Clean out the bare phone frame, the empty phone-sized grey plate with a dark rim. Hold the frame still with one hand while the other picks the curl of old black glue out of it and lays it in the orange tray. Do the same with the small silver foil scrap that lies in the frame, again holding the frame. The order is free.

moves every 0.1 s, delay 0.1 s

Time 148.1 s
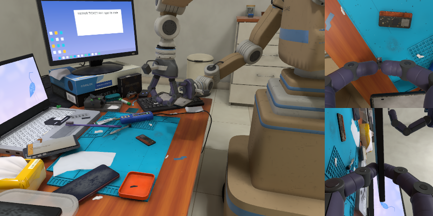C523 R511582471437497423495400508000t500493645i500508646e602552539 L502575431495600496425499566003t500510630i500491631e527480392

L485511451495516509500e504507468
L487514450494516509500e507516462
L490516450494515508500e510520460
L493518449495515508500
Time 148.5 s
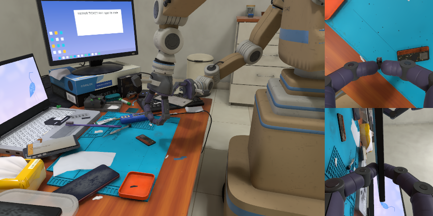C523 R511582471436497423495400508000t500493645i500508646e602553539 L495581410482598492443497582003t500510630i500491631e530482378

L496518452495515508500e516517461
L496518453495514508500e519517461
L497517457495513508500e521518464
L497514462496511507500e521516469
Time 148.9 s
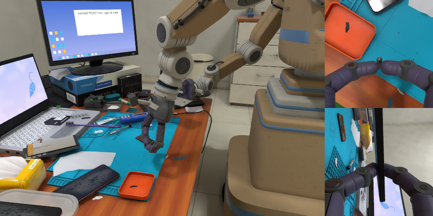C523 R511582471436497423495400508000t500493645i500508646e602553539 L491590387468594490464498593002t500510630i500491631e536489361

L498512467497510506500
L498509474498508505500
L499507480498506504500
L499502489499504502500
